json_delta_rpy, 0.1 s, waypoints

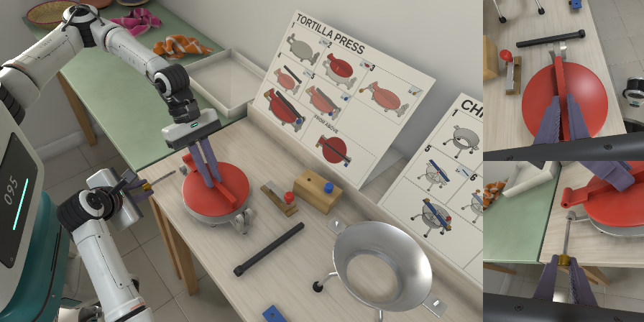R 295 189 50, 30 67 -68, 39 -74 -55, 21. L 468 160 78, 23 -46 -86, -90 -44 0, 14. Base. Camera 432 -379 742, 13 66 -74, 98 -20 0

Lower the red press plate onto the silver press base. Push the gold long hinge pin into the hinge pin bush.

{"right": {"position": {"x": 0.8, "y": 4.0, "z": -8.0}, "rotation": {"roll": 1.2, "pitch": 0.7, "yaw": -1.1}, "grip": 0.00}, "left": {"position": {"x": -0.4, "y": 0.1, "z": 1.8}, "rotation": {"roll": -0.5, "pitch": -0.2, "yaw": -0.5}, "grip": 0.00}, "base": {"forward": -0.1, "left": 0.0, "turn_left": 0.0}}
